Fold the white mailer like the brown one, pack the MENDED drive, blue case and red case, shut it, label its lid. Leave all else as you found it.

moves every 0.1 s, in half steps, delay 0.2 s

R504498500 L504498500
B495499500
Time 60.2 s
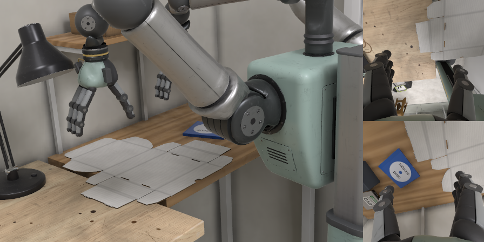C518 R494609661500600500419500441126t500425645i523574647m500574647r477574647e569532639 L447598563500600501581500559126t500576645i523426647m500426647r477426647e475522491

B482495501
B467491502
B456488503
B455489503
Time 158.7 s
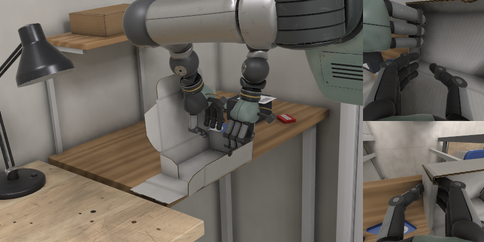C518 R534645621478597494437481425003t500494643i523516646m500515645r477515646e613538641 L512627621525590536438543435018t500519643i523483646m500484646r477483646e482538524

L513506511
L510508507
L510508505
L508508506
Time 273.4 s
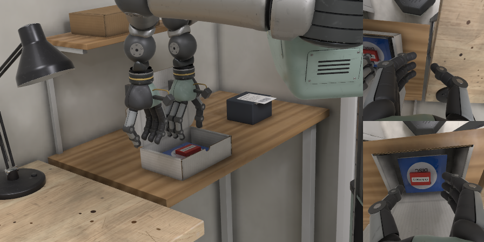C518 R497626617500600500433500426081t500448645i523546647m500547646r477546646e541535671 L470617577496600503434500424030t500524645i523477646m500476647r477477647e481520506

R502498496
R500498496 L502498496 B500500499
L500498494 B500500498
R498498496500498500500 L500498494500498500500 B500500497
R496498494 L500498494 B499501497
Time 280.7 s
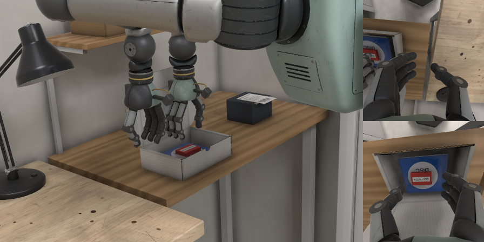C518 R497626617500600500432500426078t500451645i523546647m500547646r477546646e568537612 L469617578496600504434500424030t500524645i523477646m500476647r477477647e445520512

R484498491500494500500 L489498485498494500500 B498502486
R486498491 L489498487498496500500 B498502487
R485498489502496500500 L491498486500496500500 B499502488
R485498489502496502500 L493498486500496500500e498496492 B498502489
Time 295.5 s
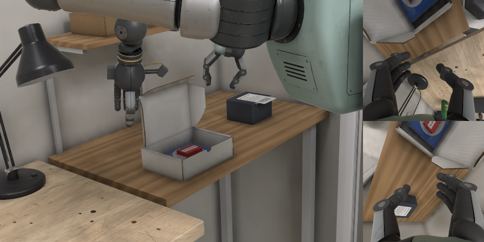C518 R522603655473596510404472507056t500462645i523536647m500536647r477536647e609516621 L458602589487596526516528405055t500537645i523464646m500464646r477464646e439514506

R431496437 L562494571
R455496440 L559494551
R479502443500502502500 L553502523502498502500
R503508448500504502500 L550508499502496500500e515500525
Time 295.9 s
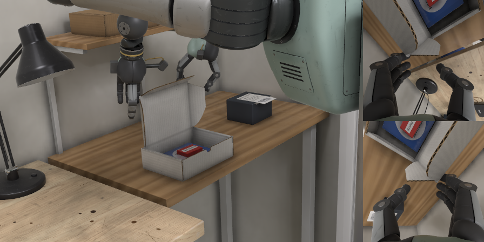C518 R503603651474596511404473507056t500462645i523536647m500536647r477536647e591517615 L461603607487596525516527405055t500537645i523464646m500464646r477464646e446513523

R515514449 L551514487
R524518453500498500500 L547516482500502500500
R528526457t500501500 L543524476
R532532462500496500500 L539530472500504502500
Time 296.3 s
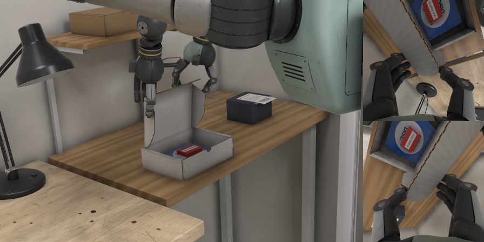C518 R502605640473596512404472508057t500462645i523536647m500536647r477536647e592518616 L472605610486596526518528406056t500538645i523464646m500464646r477464646e449514529

R530536468500500500500e520516509 L533536472500500500500
R529540475498504500500e516518507 L527538475500494498500
R527544481496510502500 L523544475502488498500
R525546487494516502500 L517544477504484496500
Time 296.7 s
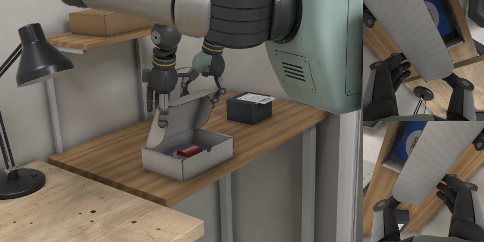C518 R507611632473596511404472507057t500462645i523537646m500536647r477536647e598521619 L480611604486596526516528405056t500538645i523464646m500464646r477464646e449517530

R522544493494524502500 L509542482504478494500
R516540499492528502500t500502499i500498500 L503538484504472492500
R514534501492530504500i500497500 L499534486504470492500t500499500e498524500
R512530503492530504500 L497528488504472492500e498516500
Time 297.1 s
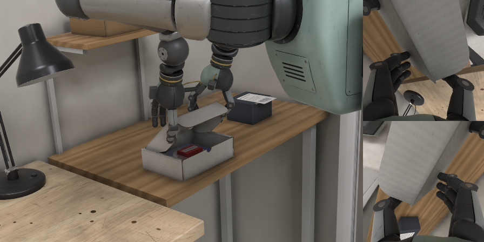C518 R513621630473596511406471519057t500462645i523537646m500536647r477536647e602527620 L483620600486596526528529408056t500538645i523464646m500464646r477464646e449523530

R508518504494520502500t500502500 L500516492504480496500e498514500
L500508496e500512500
Ri500496500 Lt500498500e502502504
R502500500
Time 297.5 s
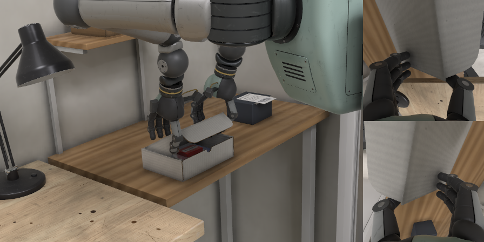C518 R514627630472596511413470539056t500462644i523538646m500536647r477536647e605532621 L483627598486596526547529417056t500538645i523464646m500464646r477464646e448527529

Ri500495501
Li500501500
R508494498500502500500t500503500i500498500m500498500r500498500
R532470492496512504500t500505500i500500499m500495500r500495500
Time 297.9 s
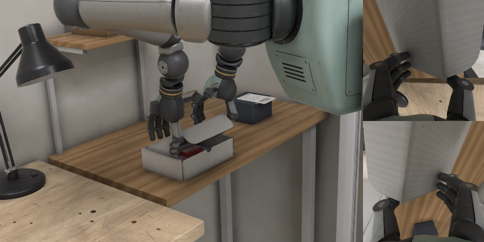C518 R515627630472596511413470539056t500462645i523537647m500536647r477536647e605533621 L483627597486596526547529417056t500538645i523463646m500464646r477464646e448527529

R553442479493522510500t500505500i500500499m500495500 Li500502500
R556434453491526514500t500505500m500495500r500495500e583480514
R542446426489528515500t500505500m500495500r500495500e563488509 Li500502501
R498472414489528515500t500506499i500496500m500496499r500497499e514504503
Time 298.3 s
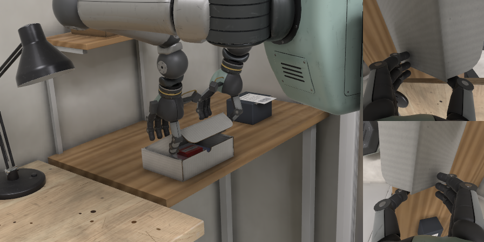C518 R520622629470595511418468547050t500465645i523537646m500533647r477533647e613531623 L482627598486596526547529417056t500537645i523463646m500464646r477464646e448527529

R456496418489526515500t500517495i500489499m500491498r500491498e470522498
R445518443491520510500t500501500i500497500m500499500r500499500e458528496 Li500503500
R459530474494512506500i500497501
R480522491t500498502i500500501m500501501r500501501
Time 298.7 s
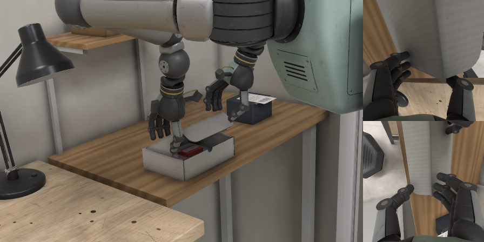C518 R521615612461592510433464565037t500472644i523534646m500527646r477528646e618531624 L483627598486596526547530417055t500537645i523463647m500464646r477464646e448527529

Rt500496501i500497500m500502500r500501500 L500496500t500501500i500502499
Rm500501500 L474486509500508500500i500500499
Ri500497500 L445482523498518498500i500499500
Rr500499500 L430498540498522498500i500498500
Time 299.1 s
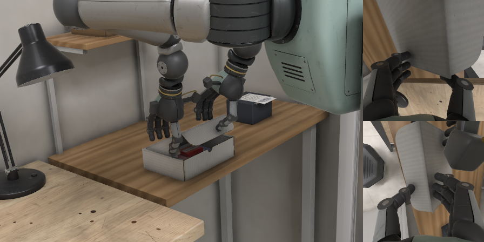C518 R515619609459591510438464570037t500473645i523531647m500527647r477528646e613535623 L482627598486596526547529417055t500537645i523465647m500464646r477464646e448527529

Ri500499500 L434520549498520500500
L454548542498514500500
L481564527500510500500e515530525
R504498498r500498500 L506554508
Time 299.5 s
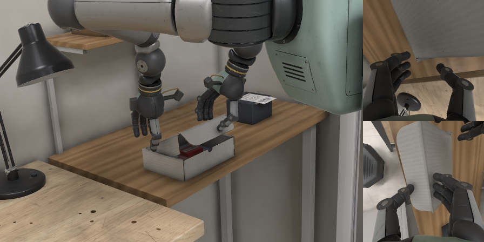C518 R515619609459591510438464569039t500471645i523528647m500528647r477529646e614535623 L469627605490596526535528411055t500537645i523464647m500464646r477464646e446527526

R502500498r500498501 L520530491
R494510506 L517512487
R485520515
R477520523r500498500
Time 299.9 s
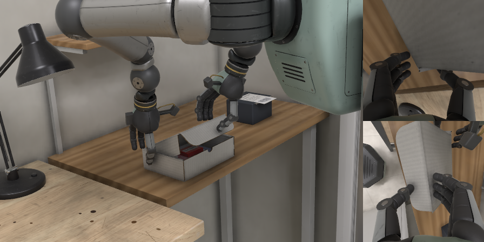C518 R515619609459591510437464569039t500470645i523528647m500528647r477529647e613535623 L468638609492596526531527409055t500537645i523464647m500464646r477464646e448532530

R475516525t500501500 L502500500
R483512517t500503500 Li500503500
R494510506
R500514500t500505500 Li500504500
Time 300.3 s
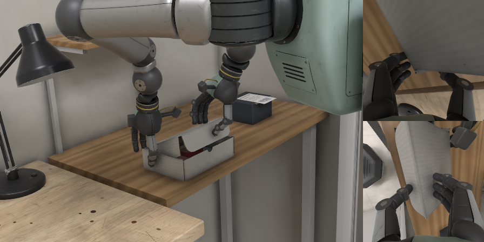C518 R511623613459591510437465569043t500467645i523528647m500528647r477528647e610538622 L468639608491596526531528409056t500537645i523462647m500464646r477464646e448533529

R502518498r500498499
R504520496t500507499 Li500505500
R504520496t500508499
R504514498e496502498 Li500506499
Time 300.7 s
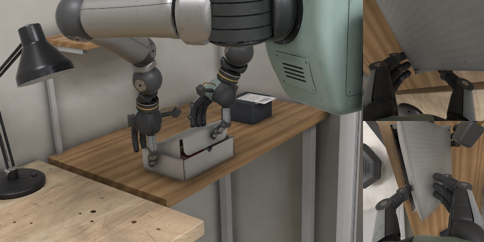C518 R510625613459591510437464569044t500466646i523528647m500528647r477529647e610539622 L468639608491596526531528409056t500537645i523462647m500464646r477464646e448533529

Rt500509498e498496500
R500502500t500510498
Li500506499
R500502500t500507498i500503500m500503500r500498501 Li500506500
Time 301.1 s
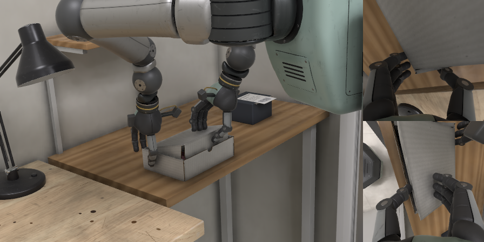C518 R511628613459591510437464569043t500467646i523528647m500528647r477530646e610540622 L468639608491596526532528409056t500537645i523463647m500464646r477464646e448533530

R504502494496500498500t500503498i500507500m500507500r500502501
R511502487494498496500t500499498i500509500m500509500r500506501 Li500507500
R515506483492496492500t500498498r500505500
R517510481490496491500t500495500r500504500 Li500506499
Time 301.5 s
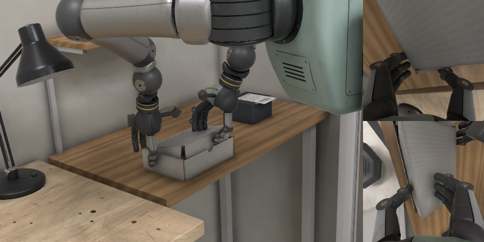C518 R511628612460591510437465569045t500468645i523532647m500531647r477533647e610540622 L468639608491596526532528409056t500537645i523463647m500464646r477464646e448533530

R517516481493498486500t500494501
R515520483499498482500t500495501
R509524488505498476500t500496501r500494500 Li500502500
R506524492509498476500r500493499 Li500501500
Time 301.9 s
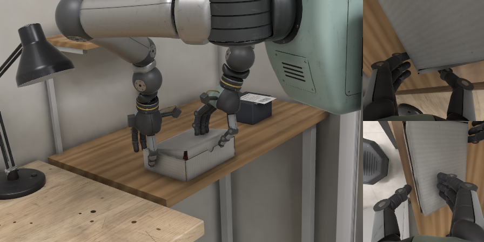C518 R514631609467594505433473569055t500464644i523537647m500537647r477543647e608540621 L468639608491596526531527409056t500537645i523468646m500464646r477464646e448533529

R504514494507500484500r500492499 Li500499500
R504506496504500492500r500491499
Rr500491500 Li500497500
Rr500492500
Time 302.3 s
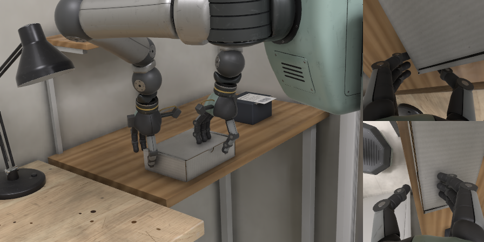C518 R515634608480598510429479567057t500462645i523537647m500537647r477541646e598539618 L468639608492596526531527409056t500537645i523468646m500464646r477464646e448533529

Rr500493500 Li500497500
hold
Rt500502500i500498500m500498500r500495500 L500490498t500498500i500502500m500501500r500502500
Rt500505500i500495500m500495500r500494500 L490454495t500495500i500505500m500505500r500505500
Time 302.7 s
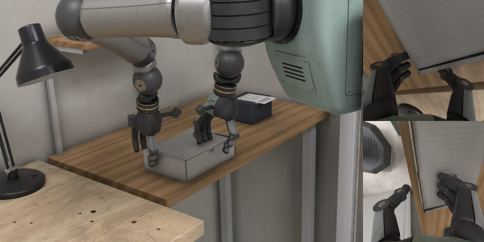C518 R516635608481598511429479567058t500462645i523537647m500537647r477537646e596539618 L468639608491596526531528409056t500537645i523465646m500464646r477464646e448533529

R504492498500502500500t500509500i500491500m500491500r500492500 L481414489498500500500
R510452499508504508500t500511500i500489500m500489500r500489500 L492404464488496497500t500495500i500505500m500505500r500505500
R516414509519506515500t500512500i500488500m500488500r500488500e537452516 L513414439476492491500t500495500i500505500m500505500r500505500e502450496
R544424540525508519500t500503499i500499500m500499500r500499500e567456523 L530424422465490488500t500495500m500505500r500505500e508448506
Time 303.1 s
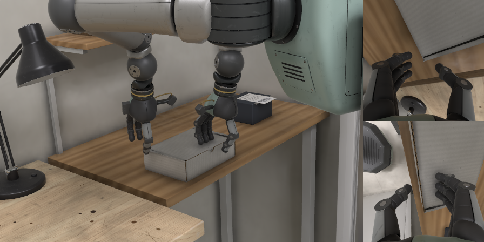C518 R516633608481597512429478567047t500467645i523531647m500531647r477532647e596539618 L466627606492596525531526409048t500534645i523468646m500468646r477468646e446528526

R570462569525508519500t500513497i500494499m500494499r500494499e597482523 L536440420463488488500t500495500i500504500m500505500r500505500e515448513
R582486586523508519500t500502500i500498500m500498500r500498500e615498520 L525466449474492493500t500495500i500504500m500505500r500505500e513464513
R585494592523508519500t500504500i500495500m500495500r500495500e623506512 Lt500495500i500504500m500505500r500505500e509484512
R585498588523508517500i500499500m500499500r500500501e624510504 L502500496t500495500i500504500m500505500r500505500
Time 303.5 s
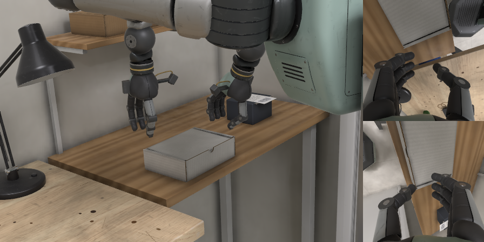C518 R525620618469590530437457565030t500477644i523524646m500524646r477525646e610531622 L471613590499600503539503408038t500529645i523473646m500473646r477474646e446517524

R580496582523508517500t500512496i500494498m500494498r500494498e624512494 Lt500495500i500504500m500504500r500505500
R580496582523508517500t500500501i500499500m500499500r500499500e625516484 Lt500495500i500504500m500504500r500505500
R580496582523508517500t500503499i500498500m500498500r500497499e621518474 Lt500495500i500504500m500504500r500505500
R582496584523508519500t500496502i500501501m500501501r500500501e616514466 Lt500495500i500504500m500504500r500505500
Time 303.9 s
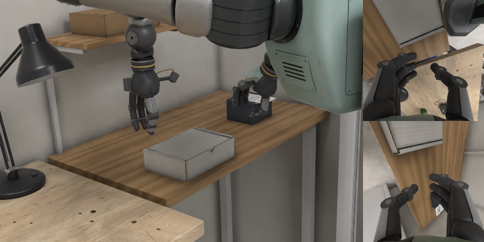C518 R543620639460579546448439560020t500482643i523519646m500520646r477520646e637533623 L472613590500600500540500408027t500524645i523478646m500479646r477479646e447514525

R583496588523508519500t500497501e604514461 Lt500495500i500504500m500504500r500505500
R581496588523506517500e588516460 Lt500495500i500504500m500504500r500505500
R581498590525506517500e568520463 Lt500495500i500504500m500504500r500505500
R573504588525508519500e547520472 Lt500495500i500504500m500504500r500505500
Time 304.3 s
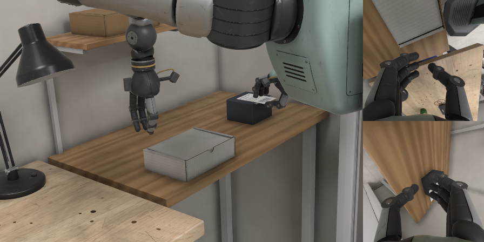C518 R560619658454565561460424552022t500480644i523520646m500520646r477520646e662535617 L472613589500600500540500408018t500518645i523482646m500483646r477485647e447515525

R560514587523508519500e515528487 Lt500495500i500504500m500504500r500505500
R526540579517504511500e474534509 Lt500495500i500504500m500505500r500505500
R489562563e443540525 Lt500495500i500504500m500505500r500505500
R476548537e447534523 Lt500495500i500504500m500505500r500505500
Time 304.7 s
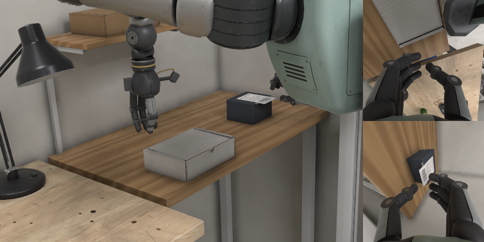C518 R574621678451549573473413540023t500479645i523520646m500520646r477520647e673540611 L472612589500600500540500408008t500513645i523487646m500487646r477490647e447515525

R485520513500500502500e473516511 Lt500495500i500504500m500505500
Lt500496500i500504500m500505500
R500496494 Li500504500
Li500504500
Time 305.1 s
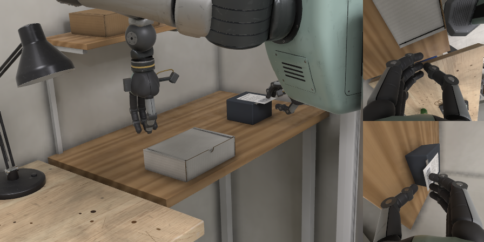C518 R571630685450547573473412539023t500479645i523520646m500520646r477520647e665546614 L472613590500600500540500408000t500508645i523491646m500492647r477495647e447515525

Lt500496498i500501499r500502499
Lt500495498m500503498
Li500499500
R498498498
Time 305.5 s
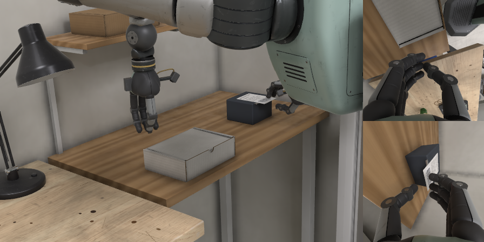C518 R571630685450547573474412539023t500479645i523520646m500520646r477520647e665546614 L472613590500600500540500408000t500508645i523495646m500493648r477497646e447515525

R496498498 L498500496m500504499
hold
hold
hold
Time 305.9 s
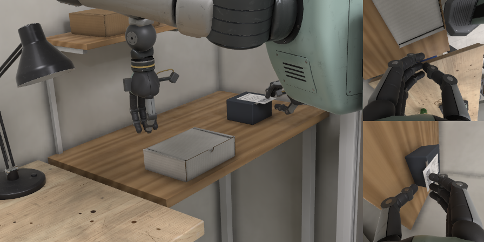C518 R570630685450547573474412539023t500479645i523520646m500520646r477520647e664546614 L471613590500600500540500408000t500506645i523493646m500492647r477498646e447515525

R491506510
R481512523
R477510529
R479502525
R487496517
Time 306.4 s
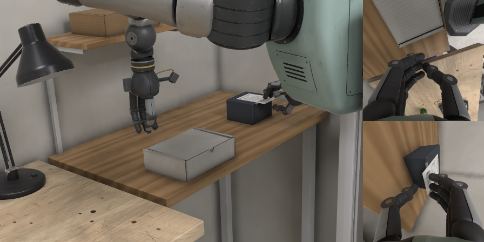C518 R568631688450547573474412539023t500479645i523520646m500520646r477520647e661547615 L471613589499600500540500408000t500506645i523493646m500492648r477498646e447515525

R496496504
hold
R500498498
Lm500504498
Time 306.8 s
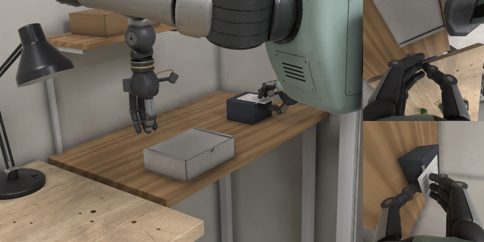C518 R565632692450547573474412539023t500479645i523520646m500520646r477520647e658548616 L471613590500600500540500408000t500506645i523493646m500492648r477498646e447515525

Lt500497498
Rt500501500i500499500m500499500r500498500
Rt500504500i500495500m500495500r500495500
hold
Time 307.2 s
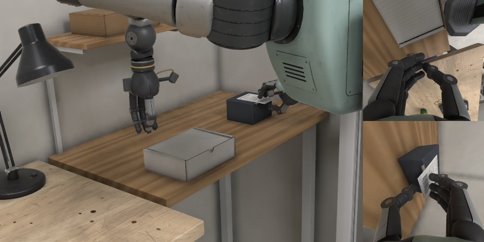C518 R565632692450547573474412539023t500479645i523520646m500520646r477520647e658548616 L471613590500600500540500408000t500506645i523493646m500492647r477498646e447515525

Rt500504500i500495500m500495500r500495500 Lm500503499
Rt500504500i500495500m500495500r500495500
Rt500504500i500495500m500495500r500495500
Rt500504500i500495500m500495500r500495500
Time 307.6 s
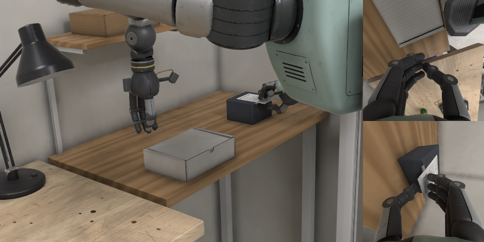C518 R565632692450547573474412539016t500482645i523515646m500516646r477515647e658548616 L471613590500600500540500408000t500506645i523493646m500492647r477498646e447515525

Rt500504500i500495500m500495500r500495500 Lt500498499
Rt500504500i500495500m500495500r500495500
Rt500504500i500495500m500495500r500495500
Rt500504500i500495500m500495500r500496500
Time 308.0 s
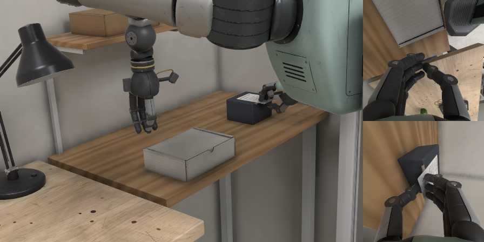C518 R565632692450547573474412539006t500486645i523510647m500510647r477510647e658548616 L471613590500600500540500408000t500506645i523493646m500492647r477498646e447515525

Rt500502499i500499499m500499499r500499499
Rt500506497i500498498m500498498r500497498
Rt500510495i500496497m500496497r500495497
R500496496
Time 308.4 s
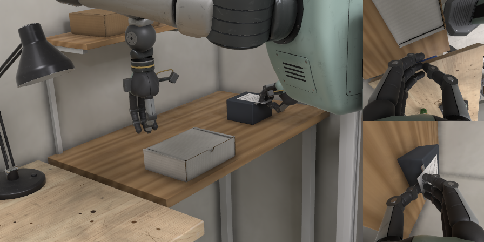C518 R565632692450547573474412539001t500488645i523507647m500507647r477507647e658548616 L471613589500600500540500408000t500507645i523493646m500492647r477498646e447515525

R504476494i500495498m500495498r500494498
R506450492e514470501
R509418486500502500500m500495498
R507398478t500505498m500494498
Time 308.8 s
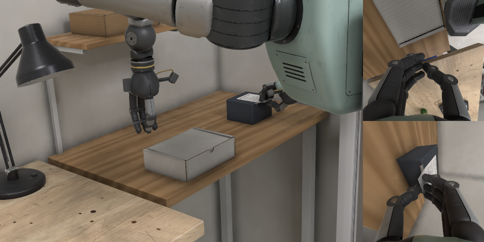C518 R565630692450547573474412539000t500491644i523505645m500507646r477507646e658547616 L471613590500600500540500408000t500507645i523493646m500492647r477498646e447515525

R486412457498502498500m500493497r500499499
R457438434498502498500i500499500m500492497e498476504 Lt500497499
R436470419e469492516 L498500498
R428490414500502500500r500499500e455504520
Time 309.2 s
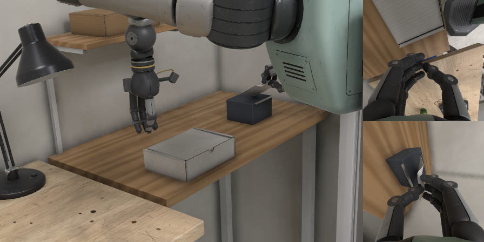C518 R566612687451547573474412540000t500493643i523502644m500507646r477503645e667538614 L472613589499600500540500408000t500507645i523493646m500492647r477498646e447515525

R425498412e445516521
R425498412500502500500e437520521
R427498412e431518521
R425498408498502500500e425528518
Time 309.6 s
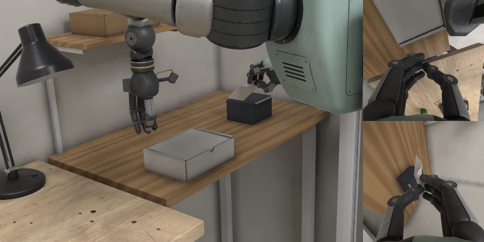C518 R551609669452548574474412540000t500493643i523502644m500507646r477503645e659538618 L471613590500600500540500408000t500507645i523493646m500492647r477498646e447515525

R427498412e424540510
R428498416500502498500e424556504
R425500412e422572496
R427500412500502500500e423582486
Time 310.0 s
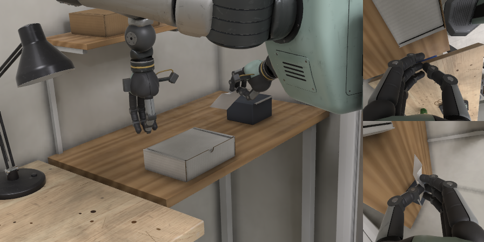C518 R536609650454549574474413542000t500493643i523502644m500507646r477503646e644544621 L471613589500600500540500408000t500507645i523493646m500492647r477498646e447515525

R429498411e423580476
R429498411500502500500e416572470 L502498500500498498500
R427498410500502500500e406562467 L503502512496486496500
R430502415500502500500e406546465 L501508524490476493500
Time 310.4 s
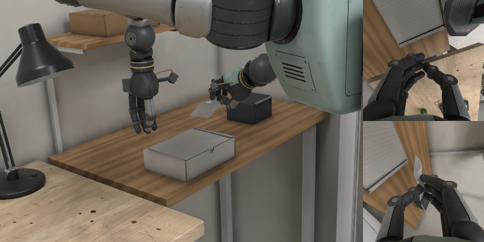C518 R520609631455549574474413542000t500493643i523502644m500507646r477503646e628560618 L471613589500600500540500408000t500507645i523493646m500492647r477498646e447515525

R440518425e414526470 L502510532486472491500e531506551
R459536442e435506477 L502510532486470491500e535500552
R484544465500500500500m500491496e460496492 L502508532488470493500e534506548
R505546484e482488501 L502506530488470493500e534516546
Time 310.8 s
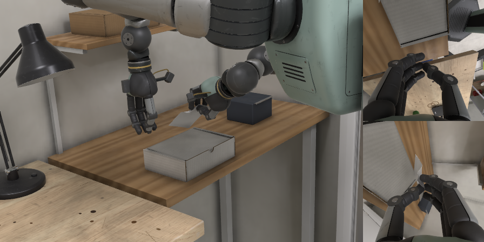C518 R505610613456550575475413543000t500493643i523502644m500507646r477503646e609571611 L471615594505600493552492415000t500507645i523493646m500492647r477498646e451516532

R512548491 L502508530488472491500
R510540496 L501508528490474493500
R506526496 L501506516494484494500
L502500504498494498500
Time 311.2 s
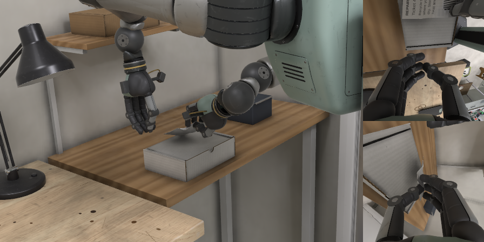C518 R503621608457550575475413543000t500493643i523502644m500507646r477503646e602569610 L471617600515598486568480430000t500507645i523493646m500492647r477498646e457518541

R502500498
R504498498
L502498498
hold
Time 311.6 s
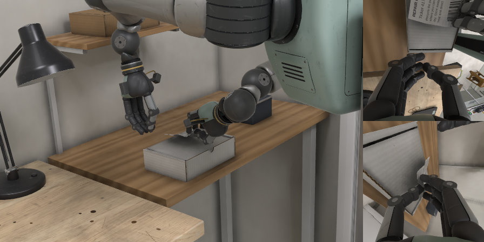C518 R503624608456550575475413543000t500493643i523502644m500507646r477503646e601568610 L470618603518597484573476436000t500507645i523493646m500492647r477498646e460520544

hold
hold
R504498500 L506498498
R506498500 L506496496t500498499
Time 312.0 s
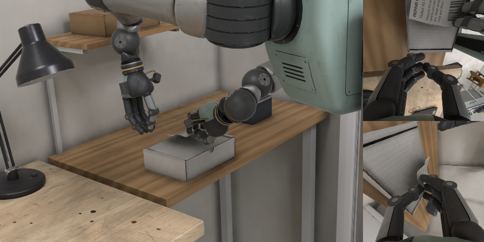C518 R504624608456550575475413543000t500493643i523502644m500507646r477503646e601568610 L470618603518597484573476436000t500507645i523493646m500492647r477498646e460521544

L506496496
Rt500504499m500490496
hold
hold
